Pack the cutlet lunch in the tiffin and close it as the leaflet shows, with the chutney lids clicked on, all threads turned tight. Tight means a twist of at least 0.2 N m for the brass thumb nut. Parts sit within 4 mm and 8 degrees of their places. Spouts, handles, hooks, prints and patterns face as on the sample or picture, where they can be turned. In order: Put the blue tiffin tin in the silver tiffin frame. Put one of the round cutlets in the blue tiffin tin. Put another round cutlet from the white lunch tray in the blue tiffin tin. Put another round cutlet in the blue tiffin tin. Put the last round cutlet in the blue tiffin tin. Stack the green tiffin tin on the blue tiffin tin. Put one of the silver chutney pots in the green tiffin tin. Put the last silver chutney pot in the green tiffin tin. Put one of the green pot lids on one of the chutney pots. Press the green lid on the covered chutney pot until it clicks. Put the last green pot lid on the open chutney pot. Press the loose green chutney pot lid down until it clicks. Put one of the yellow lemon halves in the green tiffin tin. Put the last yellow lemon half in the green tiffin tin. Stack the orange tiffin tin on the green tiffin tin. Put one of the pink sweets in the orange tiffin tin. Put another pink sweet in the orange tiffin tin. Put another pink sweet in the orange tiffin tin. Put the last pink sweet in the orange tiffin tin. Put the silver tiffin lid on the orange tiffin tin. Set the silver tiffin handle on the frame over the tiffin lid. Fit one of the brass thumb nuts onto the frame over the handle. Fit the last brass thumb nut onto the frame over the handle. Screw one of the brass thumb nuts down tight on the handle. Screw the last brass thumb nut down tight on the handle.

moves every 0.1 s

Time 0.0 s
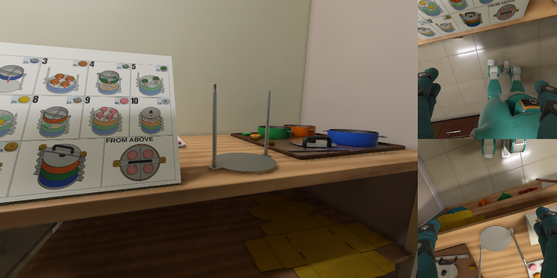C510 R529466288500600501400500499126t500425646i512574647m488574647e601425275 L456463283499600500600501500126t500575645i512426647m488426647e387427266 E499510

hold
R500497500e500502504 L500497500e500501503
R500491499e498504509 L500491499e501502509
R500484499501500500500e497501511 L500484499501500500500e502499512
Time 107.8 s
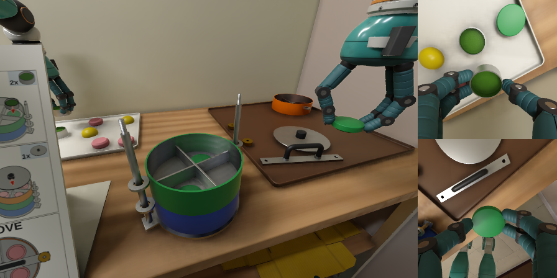C531 R560530314500600500593500464038t500472645i512527646m488527646e585461244 L384546374499600505407497537037t500527645i512473647m488473647e394460304 E530530

L539486481499530502500
L544490479498530502500
L547492477498530502500
L548492477498530502500
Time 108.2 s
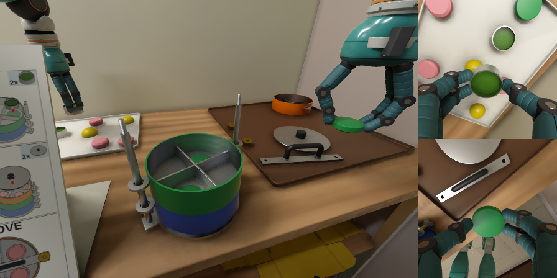C531 R560530314500600500593500464038t500472645i512527646m488527646e585461244 L403541365497600504433495574037t500527645i512473647m488473647e388450298 E530530

L548492477498530502500
L548492477498530502500
L547493477498530502500e505492502
L547492477497530502500
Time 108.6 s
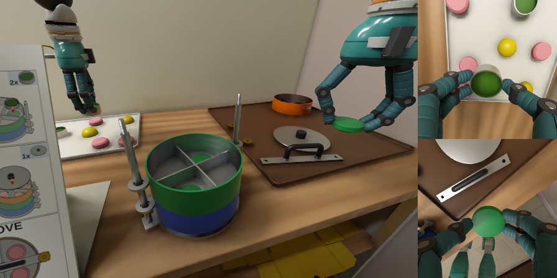C531 R560530314500600500593500464038t500472645i512527646m488527646e585461244 L423538355495600503472496596037t500527645i512473647m488473647e388447296 E530530

L547492477497530501500
L547492477497530501500
L546492476498530501500
L546491475498530501500
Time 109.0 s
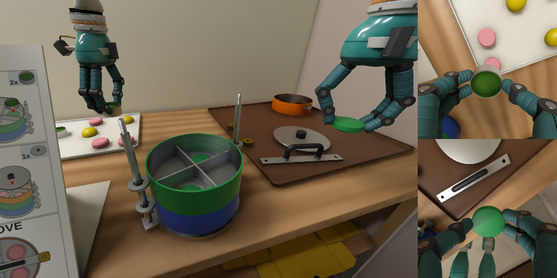C531 R560530314500600500593500464038t500472645i512527646m488527646e585461244 L443534344494600502517499598037t500527645i512473647m488473647e393445299 E530530

L544491474497530501500e519492510
L542491472497530502500e521490510
L541490470497530501500
L540490469497530501500
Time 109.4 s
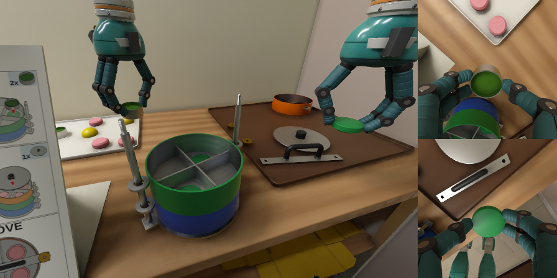C531 R560530314500600500593500464038t500472645i512527646m488527646e585461244 L459531333493600501554503584037t500527645i512473647m488473647e401442303 E530530

L538488467497530501500
L536487465497530501500
L535487463497530501500e525490507
L534487463496530501500e527490507
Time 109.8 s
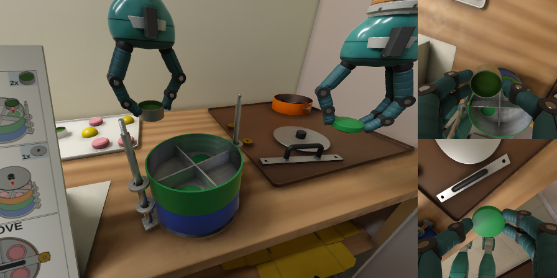C531 R560530314500600500593500464038t500472645i512527646m488527646e585461244 L476525316491600501588507546037t500527645i512473647m488473647e411438307 E530530

L533487462496530501500e528490506
L531489462496530500500e529491505
L528493465497529500500
L524501469496529501500
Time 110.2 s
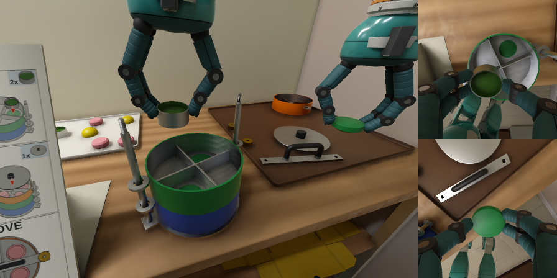C531 R560530314500600500593500464038t500472645i512527646m488527646e585461244 L489521300490600500599510503037t500527645i512473647m488473647e424434309 E530530

L518509477496527501500
L513516484497524500500
L507520491498520500500
L503518496498514500500
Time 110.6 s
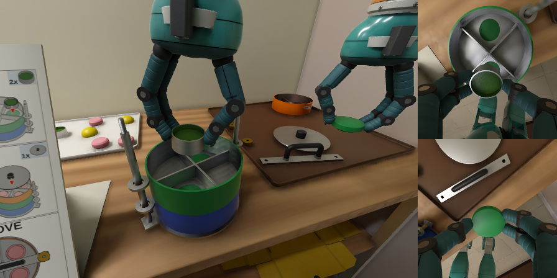C531 R560530314500600500593500464038t500472645i512527646m488527646e585461244 L493527294489599499595510472037t500527645i512473647m488473647e433438312 E530530

L500511500499507500500
hold
L500500500
hold
L500501499
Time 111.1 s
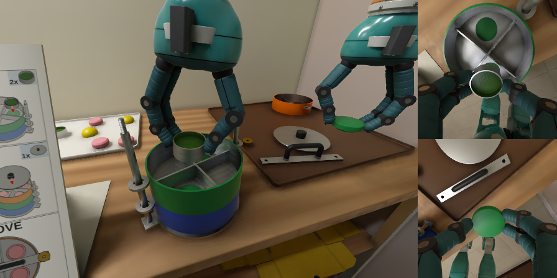C531 R560529314500600500593500464038t500472645i512527646m488527646e585461244 L493530294489599499593510466037t500527645i512473647m488473647e434440313 E530530

L498506494503498498500
L496513488506496496500
L497517488505497496500e505503501
L498519492503499498500e508506502
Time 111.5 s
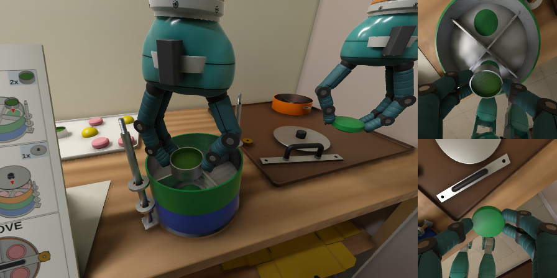C531 R560530314500600500593500464038t500472645i512527646m488527646e585461244 L492534290493600504595508470037t500527645i512473647m488473647e435441313 E530530

L499517496e507508503
L500514498e505508503
L500511500e504507502
L499509500e503505501
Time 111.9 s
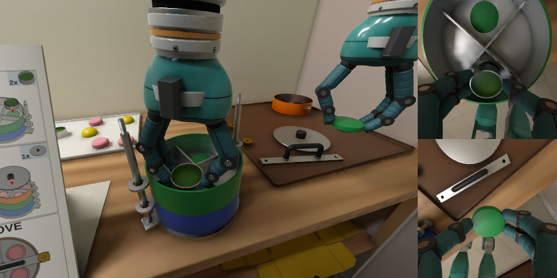C531 R560530314500600500593500464038t500472645i512527646m488527646e585461244 L492541289494600505595508470037t500527645i512473647m488473647e438444314 E530530

L499506500
Lt500494499i500505499m500505499
L501500500t500498500i500502500m500502500
Lt500501500i500499500m500499500
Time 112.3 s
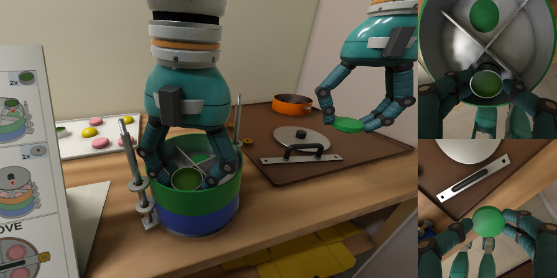C531 R560530314500600500593500464038t500472645i512527646m488527646e585461244 L492542289494600505595508470038t500528646i512473647m488473647e438445314 E530530

L500500500t500502500i500498500m500498500
Li500498500m500497500
Lm500498500
L500499500t500501500m500499500
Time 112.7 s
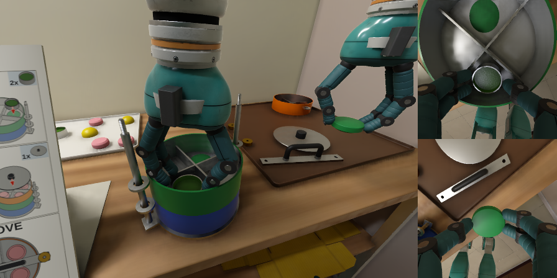C531 R560530314500600500593500464038t500472645i512527646m488527646e585461244 L492542289494600505595508470042t500530646i512471647m488470647e438445314 E530530

L500497500
L500495500
L500496500
hold
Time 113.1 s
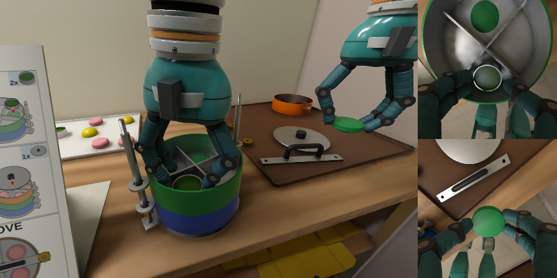C531 R560530314500600500593500464038t500472645i512527646m488527646e585461244 L492541289494600505595508470043t500531646i512471647m488470647e438444314 E530530

hold
L501490501
L500478503
L496467508499501500500
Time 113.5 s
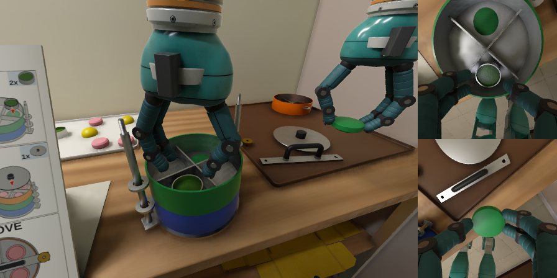C531 R560530314500600500593500464038t500472645i512527646m488527646e585461244 L492535290494600505595508470043t500531646i512471647m488470647e436441313 E530530

L490464514499502499500t500504500i500496500m500497500
L480477526499503499500
L471495537499503500500e458501492
L466507542499502500500e459505491
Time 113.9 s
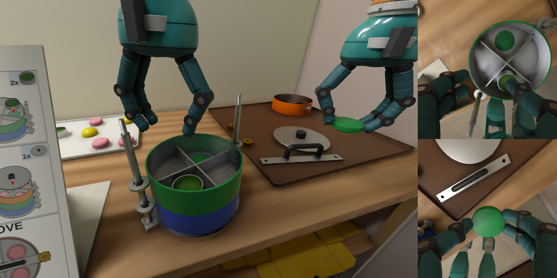C531 R560530314500600500593500464038t500472645i512527646m488527646e585461244 L483527303495600504594506466049t500534646i512467647m488468647e420438310 E530530

L466510541499502500500
L464511539500502500500
L463512537500502500500
L461510536500502499500
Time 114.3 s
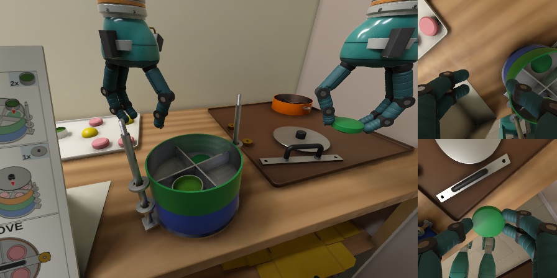C531 R560530314500600500593500464038t500472645i512527646m488527646e585461244 L467532320496600503593505463050t500534646i512467647m488467647e405442306 E530530

L459509534500502499500
L457509531500502500500
L456509529500502500500
L454509527500502499500
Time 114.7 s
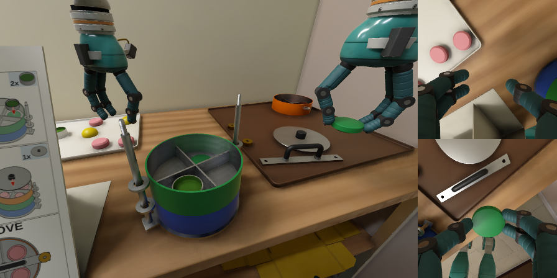C531 R560530314500600500593500464038t500472645i512527646m488527646e585461244 L449536333497600502592504461050t500534646i512467647m488467647e393446300 E530530

L453508525500503499500e481502486
L452507523
L452506522500502500500
L451506521500502500500
